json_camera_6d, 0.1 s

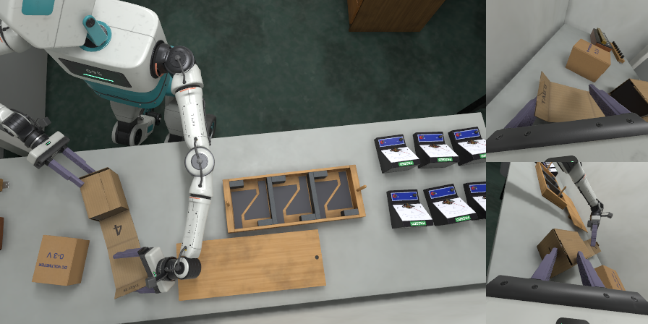R -522 51 1155, 73 65 22, -29 58 -76, 51. L -376 352 1118, -85 20 49, -33 -93 -18, 110. Base. Camera 1227, 0 -25 -97
{"right": {"position": [-0.522, 0.051, 1.155], "rotation": [0.619, -0.493, -0.611, -0.286, 0.583, -0.760], "gripper": 0.051}, "left": {"position": [-0.376, 0.352, 1.118], "rotation": [-0.420, 0.318, -0.850, -0.329, -0.926, -0.184], "gripper": 0.110}, "base": [0.000, 0.000, 0.000]}

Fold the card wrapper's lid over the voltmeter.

{"right": {"position": [-0.522, 0.053, 1.161], "rotation": [0.625, -0.478, -0.617, -0.284, 0.598, -0.750], "gripper": 0.050}, "left": {"position": [-0.375, 0.353, 1.119], "rotation": [-0.422, 0.319, -0.848, -0.332, -0.925, -0.183], "gripper": 0.110}, "base": [0.000, 0.000, 0.000]}
